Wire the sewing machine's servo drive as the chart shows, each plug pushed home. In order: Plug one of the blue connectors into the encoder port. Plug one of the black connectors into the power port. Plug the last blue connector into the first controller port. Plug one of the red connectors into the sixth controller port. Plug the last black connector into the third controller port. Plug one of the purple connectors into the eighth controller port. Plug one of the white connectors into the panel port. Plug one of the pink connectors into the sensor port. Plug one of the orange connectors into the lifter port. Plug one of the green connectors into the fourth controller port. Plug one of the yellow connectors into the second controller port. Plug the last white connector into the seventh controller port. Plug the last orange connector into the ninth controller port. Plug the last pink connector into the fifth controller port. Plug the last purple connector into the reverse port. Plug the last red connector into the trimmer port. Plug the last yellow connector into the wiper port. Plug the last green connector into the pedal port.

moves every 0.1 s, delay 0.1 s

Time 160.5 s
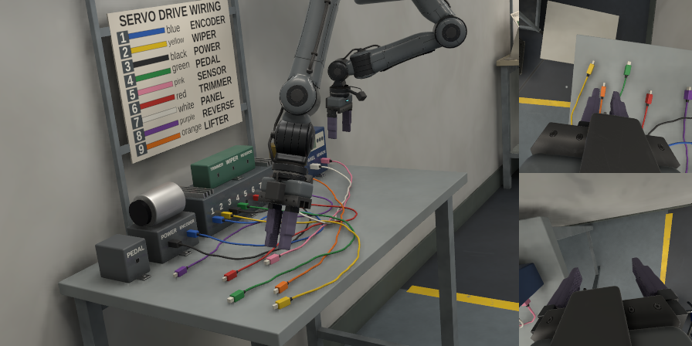C515 R553630819491600504555501584094e644553799 L494624563474591467422500563023e538494609

R500520500e500520500 L500519500e500520500
R500519500e501520501 L500519500e500519500
R500516500e502520502 L501516499e500516499
R500509500e502515502 L500509500e500509499
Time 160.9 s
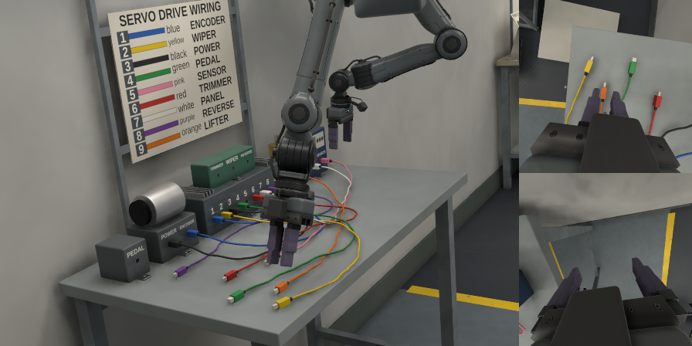C515 R553639819491600504555501584094e644562799 L494633563474591467422500562023e538502609

L500503500
hold
hold
hold
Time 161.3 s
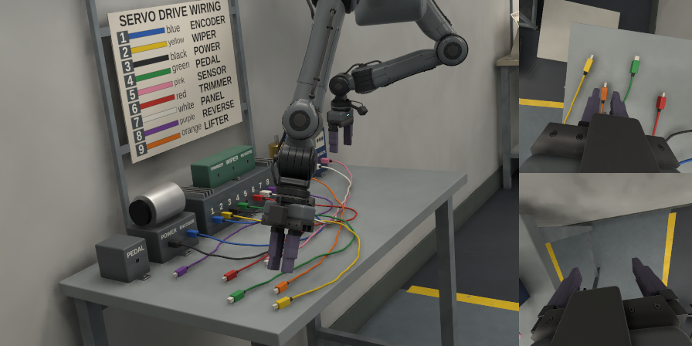C515 R553641819491600504555501584094e644566800 L494635563474591467422500562023e538505609

R500501500
L500503500
L500508500500499500500
L501512501500498500500
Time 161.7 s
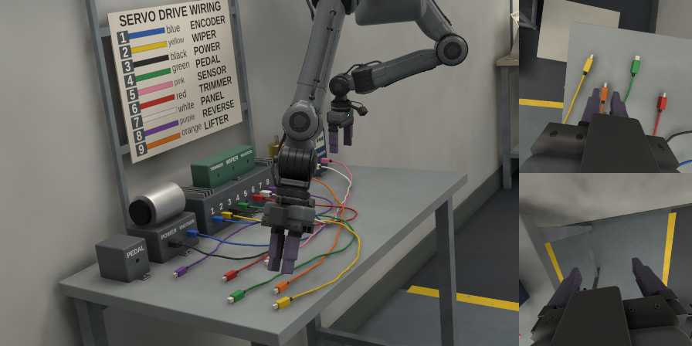C515 R553642819492600504555501584094e644566800 L494636563474591467422500562023e538505609

L501515501500498500500
L500514500
L500510500
L500505500
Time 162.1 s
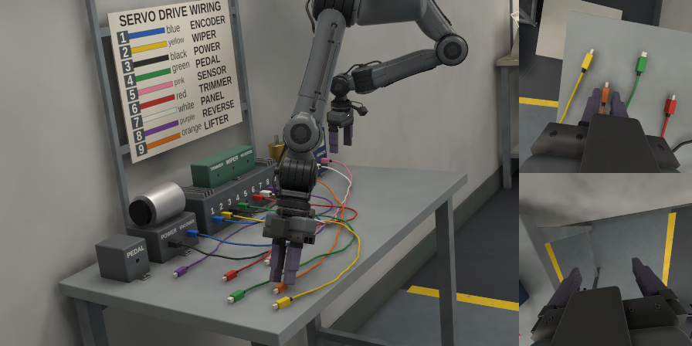C515 R553642819492600504555501584094e644566800 L494642563474591467421500561023e538511610

L500502500
hold
hold
L500500500500500500477
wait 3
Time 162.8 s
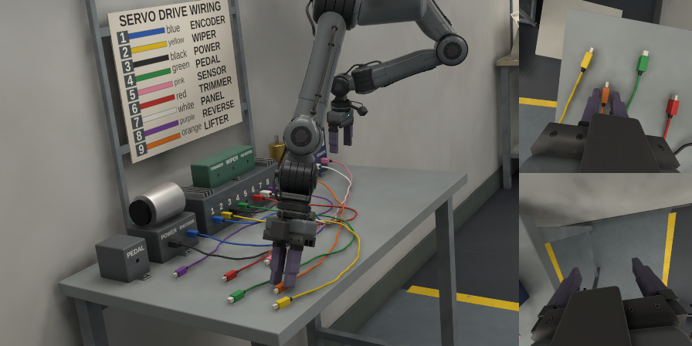C515 R553642819492600504555501584094e644566800 L494643563474591467421500561023e538513610

hold
hold
hold
hold
L500493502
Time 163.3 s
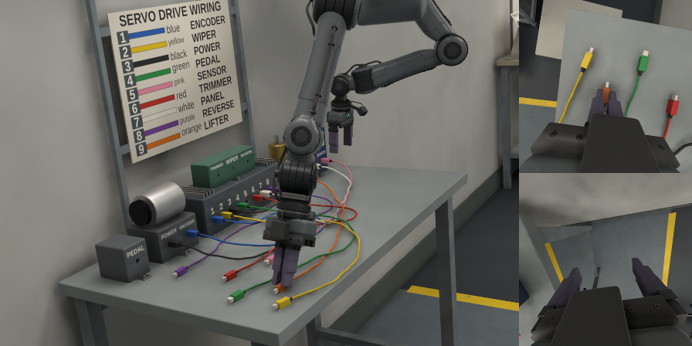C515 R553642819492600504555501584094e644566800 L494643563474591467421500561011e538513610

L501483505
L501472508500503500500
L501465513500507499500
L504467526500510499500
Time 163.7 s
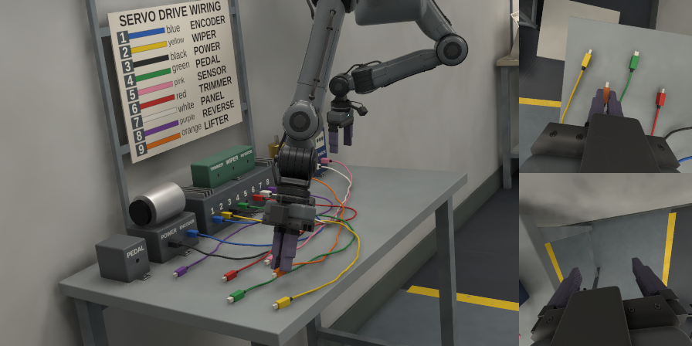C515 R553642819492600504555501584094e644566800 L495634566473591467423500563011e538504609

L508473539500512500500
L511484548501514500500
L512493552501515500500
L512499553500516500500
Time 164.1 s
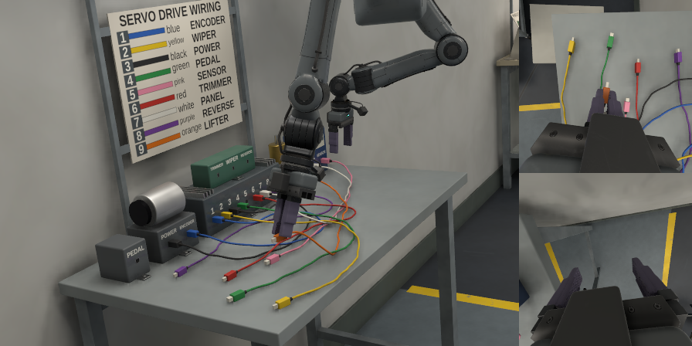C515 R553642819492600504555501584094e644566800 L497624584468591473436500577011e539488609

L512502554500517500500
L512502553501517500500
L512501553501517500500
L512501553500518500500
